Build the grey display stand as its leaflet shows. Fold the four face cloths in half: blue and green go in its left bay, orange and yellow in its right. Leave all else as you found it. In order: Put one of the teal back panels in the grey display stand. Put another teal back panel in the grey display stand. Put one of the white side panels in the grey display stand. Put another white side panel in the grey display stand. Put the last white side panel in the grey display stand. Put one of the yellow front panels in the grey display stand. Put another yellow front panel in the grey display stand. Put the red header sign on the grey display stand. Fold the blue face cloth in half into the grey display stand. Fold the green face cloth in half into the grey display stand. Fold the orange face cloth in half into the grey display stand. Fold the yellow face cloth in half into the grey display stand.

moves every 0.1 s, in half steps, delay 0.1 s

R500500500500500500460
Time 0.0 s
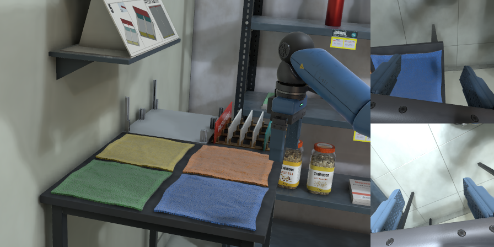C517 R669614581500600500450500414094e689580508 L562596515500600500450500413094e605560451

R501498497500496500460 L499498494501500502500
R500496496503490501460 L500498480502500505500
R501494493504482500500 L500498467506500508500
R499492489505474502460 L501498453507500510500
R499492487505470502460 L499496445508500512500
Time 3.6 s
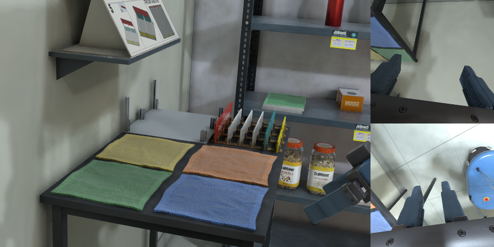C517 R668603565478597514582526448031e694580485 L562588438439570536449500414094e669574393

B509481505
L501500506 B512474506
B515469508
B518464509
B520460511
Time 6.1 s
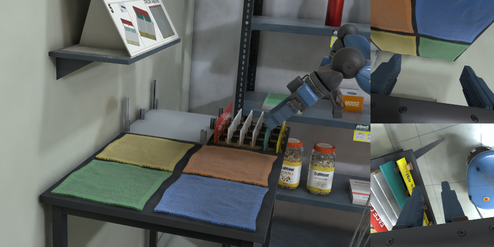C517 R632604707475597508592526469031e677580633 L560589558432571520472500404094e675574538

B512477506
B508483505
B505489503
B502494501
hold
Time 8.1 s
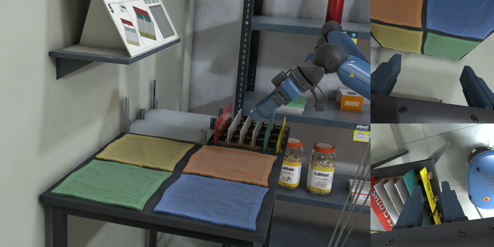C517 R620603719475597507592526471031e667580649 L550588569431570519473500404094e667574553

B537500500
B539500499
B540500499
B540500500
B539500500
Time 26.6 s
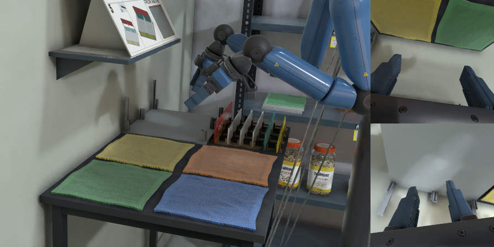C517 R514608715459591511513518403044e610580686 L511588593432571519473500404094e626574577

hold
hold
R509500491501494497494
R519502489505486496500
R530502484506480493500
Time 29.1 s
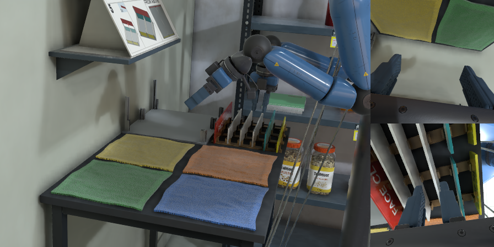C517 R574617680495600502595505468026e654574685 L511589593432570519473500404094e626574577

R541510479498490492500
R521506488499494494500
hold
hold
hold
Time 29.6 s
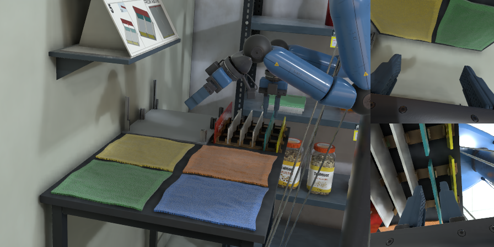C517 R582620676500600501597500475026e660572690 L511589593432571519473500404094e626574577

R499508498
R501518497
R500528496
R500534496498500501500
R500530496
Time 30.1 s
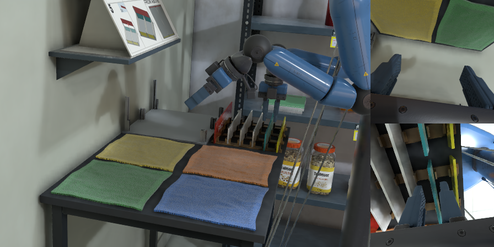C517 R582624675500600500597500475026e660572691 L511589593432571519473500404094e626574577

R500520496
R499510498
hold
R500500500
hold
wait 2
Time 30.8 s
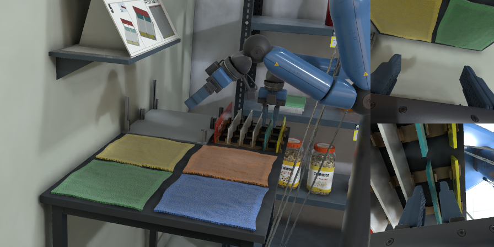C517 R582628675500600500597500475026e660571691 L511589593432571519473500404094e626574577

hold
hold
hold
R502500499500500500497
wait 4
R500498500500500500497
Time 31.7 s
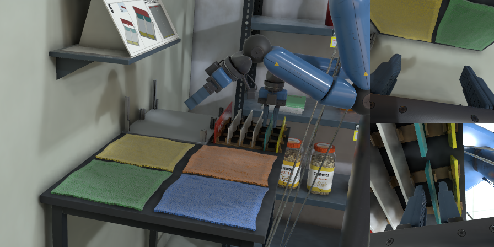C517 R582628675500600500597500475023e660571691 L511589593432571519473500404094e626574577

hold
R500500500500500500497
hold
R500500500500500500497
hold
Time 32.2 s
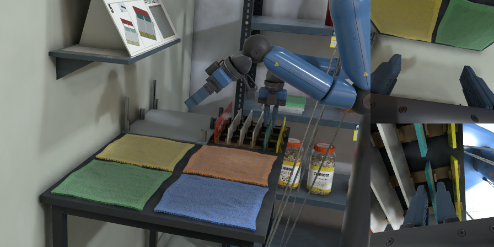C517 R582628675500600500597500475014e660571691 L511589593432571519473500404094e626574577

R500500500500500500497
hold
R500500500500500500497
hold
R500498500500500500497
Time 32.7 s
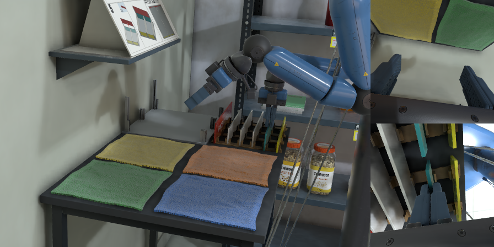C517 R582628675500600500597500475006e660571691 L511589593432571519473500404094e626574577

hold
hold
R500500500
hold
R500500500500500500507
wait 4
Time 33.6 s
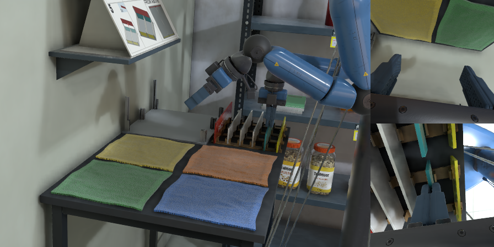C517 R582628675500600500597500475004e660571691 L511589593432571519473500404094e626574577

hold
hold
R500482500
R498464501
R494450505502500504500
R487438510502500508500
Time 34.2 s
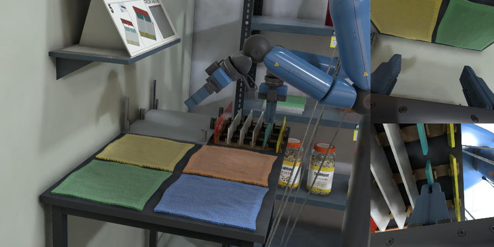C517 R582623675499600500597501475004e660571691 L511589593432571519473500404094e626574577

R473438519506500517500
R457444526508502527500
R451448531510502531500
R450452534510500531500
R446458536507500525500
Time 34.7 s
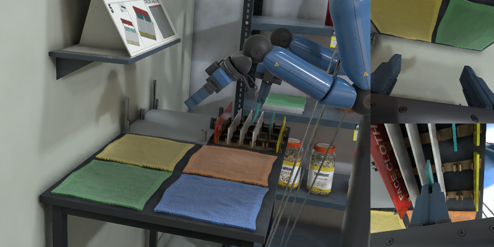C517 R572607681478597506594523475004e661571689 L511589593432571519473500404094e626574577

R445466538504500518500
R443476539502500510500
R440484541
R440488543
R439490545
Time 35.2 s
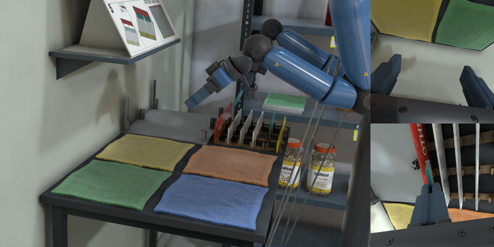C517 R556600692467594508591534476004e651576681 L511589593432570519473500404094e626574577

R439492545
R440492543
R440490543
R440490543
R440490543
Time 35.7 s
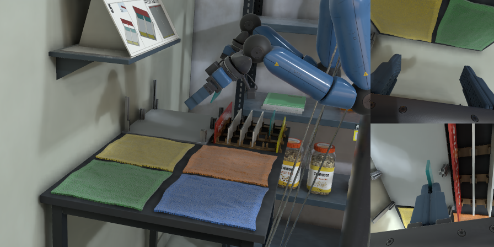C517 R539598704467594508591534476004e628580681 L511589593432571519473500404094e626574577

R440490543
R440490543
R439492544
R441492545
R441490545
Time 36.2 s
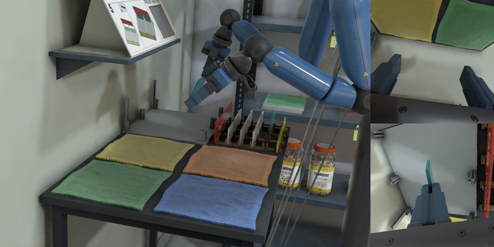C517 R522596716467594508591534476004e609580687 L511589593432571519473500404094e626574577

R440490543
R440490543
R440490543
R439490544
R439490544
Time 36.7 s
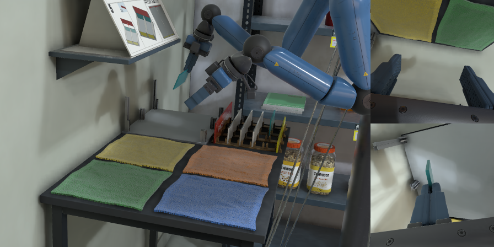C517 R505593728467594508591534476004e592575695 L511589593432571519473500404094e626574577

R440492543
R440494541
R439498539
R437504535
R437508531
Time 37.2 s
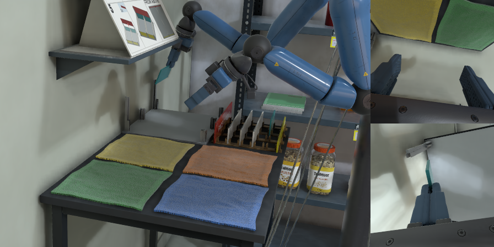C517 R487592740467594508591534476004e576566703 L511589593432571519473500404094e626574577

R449508523
R464506517
R482504508
hold
hold
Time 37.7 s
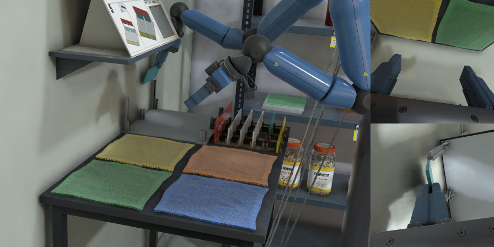C517 R477594745467594509591534476004e567558708 L511589593432571519473500404094e626574577

hold
hold
R498506501
R497514499500498500500
R497516499
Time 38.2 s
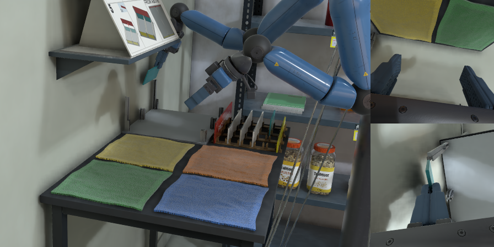C517 R477595745467594509591534476004e567558708 L511589593432571519473500404094e626574577

R500516500
R500512500
R500510500
R500506500
hold
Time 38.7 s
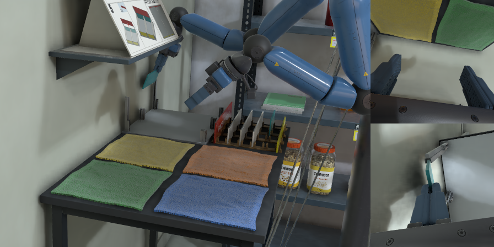C517 R477599745467594509591534476004e567559707 L511589593432570519473500404094e626574577

hold
R498502501
R494502501
R490500502
R488500503
R488500503
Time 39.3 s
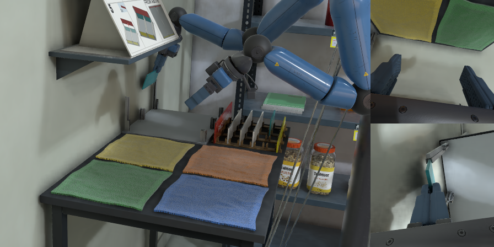C517 R476599745468594508591533476005e567558708 L511589593432570519473500404094e626574577

R488502503
R486506504502500504507
R486508504
R487510506
R489514505499498503507
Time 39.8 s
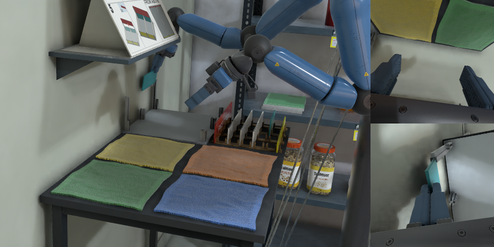C517 R473599745467594509591534476006e565556708 L511588592432570519473500404094e626574577

R491518504
R493516503
R495512502500500500507
R496506502
hold
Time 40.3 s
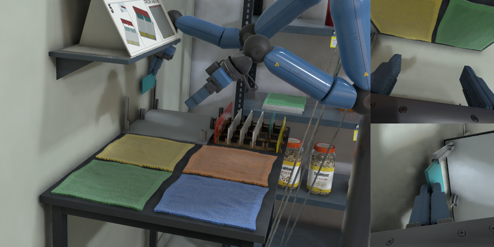C517 R472602746468594509591534476007e564555709 L511589593432570519473500404094e626574577

R498504501499498503500
hold
hold
R499508503
R499516503
R500522504
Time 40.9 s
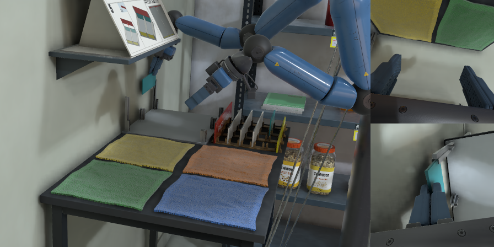C517 R472602746467594509591534477007e564555709 L511588593432570519473500404094e626574577

R500526504
R500530504
R500532504
R500530504
R500528504
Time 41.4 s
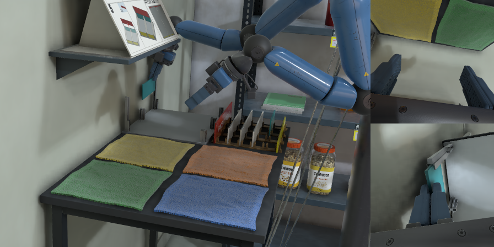C517 R472608746467594509591534477007e564556709 L511588592432570519473500404094e626574577

R500526504
R500522504
R500516504
hold
hold
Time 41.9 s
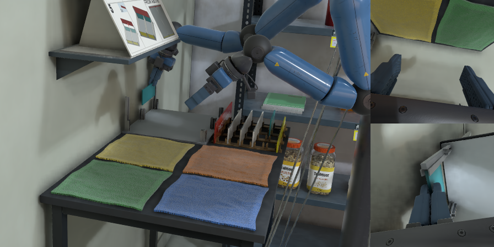C517 R472613746467594508591534477007e564556709 L511589592432570519473500404094e626574577

hold
R500506504500498500500
R499508503
R499512503
R499514503
R499512503501498502500
R499508503
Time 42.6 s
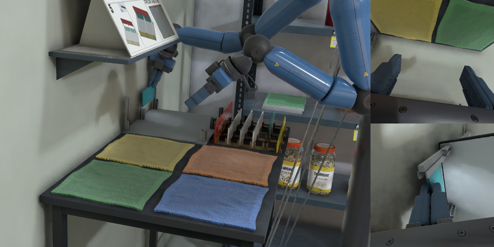C517 R472615746467594507591534477007e564556709 L511589593432571519473500404094e626574577

R499506503
R499508503
R499510503
R499510503
R499512503
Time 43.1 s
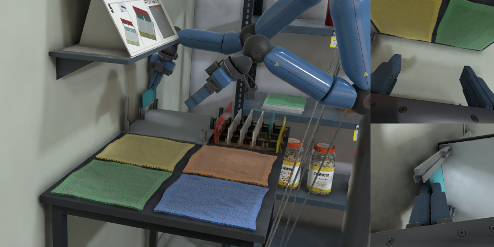C517 R472618746466594508591534478007e564556709 L511588593432570519473500404094e626574577

R499512503
R499508503
hold
hold
R500508500502500499506
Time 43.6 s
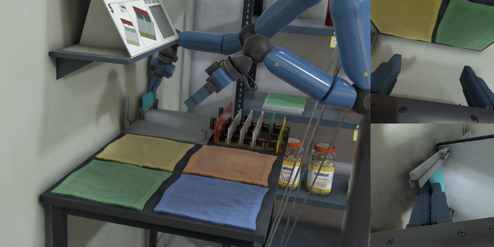C517 R472620746467594507591534478007e564555709 L511589593432570519473500404094e626574577

R500516500
R498520501
R498518501
R498516501
R498516501501500502500
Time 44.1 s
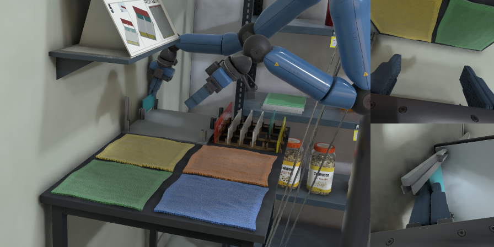C517 R472624746467594508591534478007e563554709 L511589593432571519473500404094e626574577

R498512501
R498510501
R498508501
R500510500
R500510500
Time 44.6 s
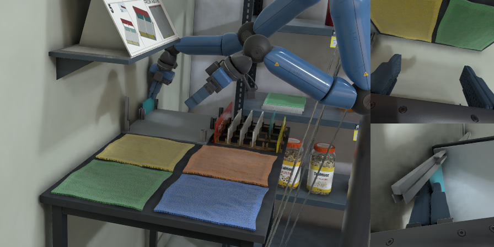C517 R472627747467594508591534477007e563554710 L511588593432570519473500404094e626574577

R500510500
hold
R499510498
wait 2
R499514498500498500504
R499518498
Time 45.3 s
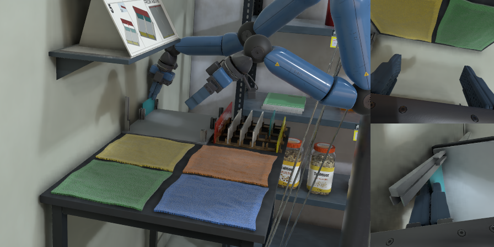C517 R472627747466594508591535477007e562554710 L511588593432570519473500404094e626574577

R499522498
R499526498
R499528498
R499532498
hold
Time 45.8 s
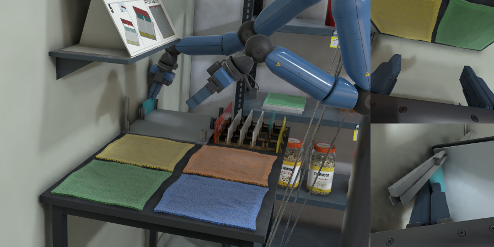C517 R472627747465593508591536477006e562553710 L512588592431570519473500404094e626574577

hold
hold
R499524498
R499514498
R499508498
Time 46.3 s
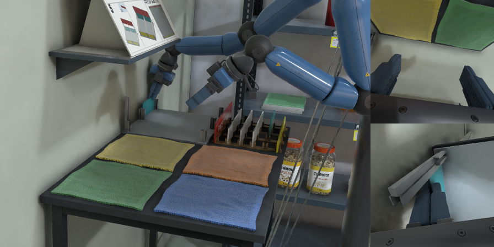C517 R472627747465593508591536477007e562553710 L512588592431570519473500404094e626574577

R499500498
R499496498
R497490499
hold
hold
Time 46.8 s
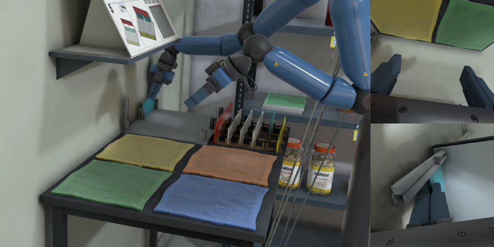C517 R472627746467594508591534477006e563554710 L511588593432571519473500404094e626574577

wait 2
R500502500
R500506500
R500510500
R498508501
hold
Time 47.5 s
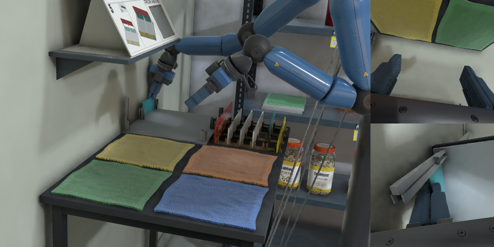C517 R472627746466594508591535477006e563554710 L511588593432570519473500404094e626574577

hold
hold
R500504500502500499510
R500502500
hold
hold
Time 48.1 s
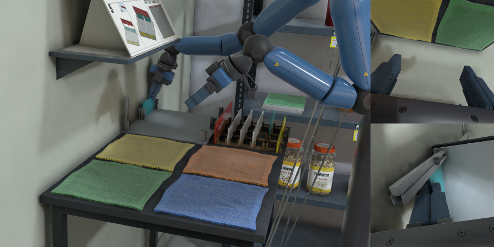C517 R472627746467594508591534477006e562554710 L511589593432571519473500404094e626574577

hold
hold
R500498500
hold
hold
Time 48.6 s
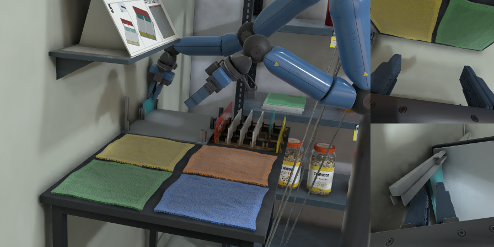C517 R472628747467594508591534477016e562554710 L511589593432571519473500404094e626574577

hold
R505484498
R515464493
R531450486
R546444477
R557448472
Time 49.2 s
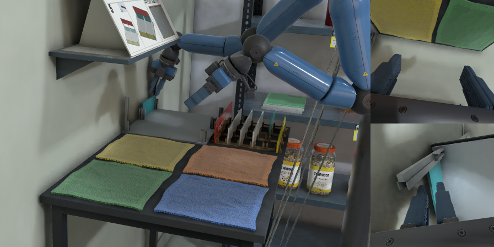C517 R475621745467594509591534477016e568559707 L511589593432571519473500404094e626574577

R562456467
R567470465499500498500
R572482465498500496510
R574494464498500495500
R577500462
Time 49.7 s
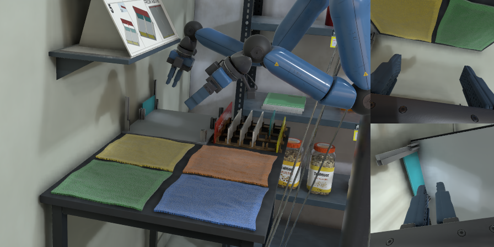C517 R493610736467594508591534477016e584571700 L511589593432571519473500404094e626574577

R579500462498500496500
R577500462498500496500
R577500462499500494500
R580502463
R578500464498500496500
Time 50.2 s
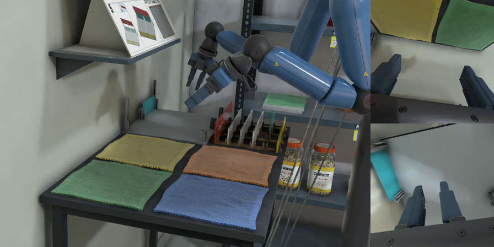C517 R515610726471595508592530477026e602578691 L511589593432571519473500404094e626574577

R577500462498500495500
R576500463
R577500462500502496500
R577502462500502496500
R578504464498500495500
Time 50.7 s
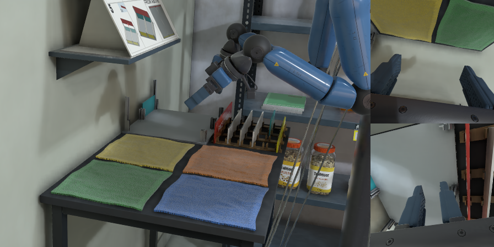C517 R537609716474596507593527476026e621581683 L511589593432571519473500404094e626574577

R580508468496500491500
R581514470497500488500
R581518470496500486500
R582520471496500486500
R581522474496500486500
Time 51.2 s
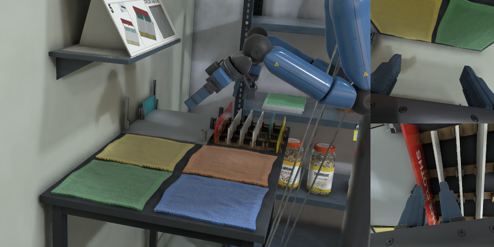C517 R559612707483598505595518475026e640578676 L511589593432571519473500404094e626574577

R581522474495500485500
R582522471495500485500
R580520472496500486500
R565516479497500488500
R546510485498500492500
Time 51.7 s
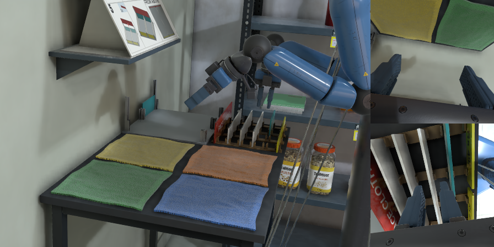C517 R582618699496600501597504475026e657572668 L511589593432571519473500404094e626574577

R523506492
R505502498499500498500
hold
hold
R500508500
